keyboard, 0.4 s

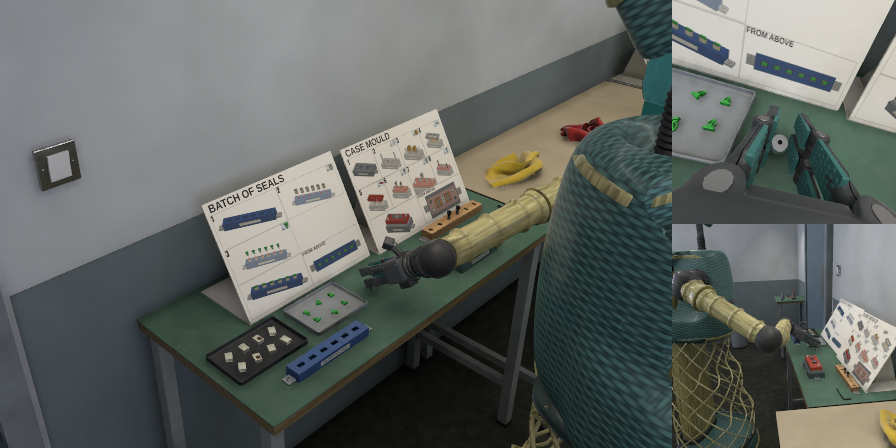R 93 1010 1489, -58 57 58, 71 0 71, 22. Base. Camera 1058, 0 50 86, 100 0 0

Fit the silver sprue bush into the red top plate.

> d5 r17 w3 e1 x21
